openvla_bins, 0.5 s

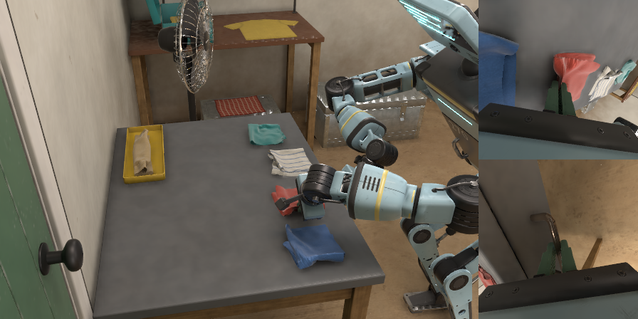R 305 137 1425, -54 76 36, 82 39 41, 12. L 170 128 1248, -8 36 93, -14 -93 34, 3. Base. Camera 1554, -2 -85 -53

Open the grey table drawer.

146 125 130 128 128 128 0 128 128 128 128 128 128 9 128 128 128
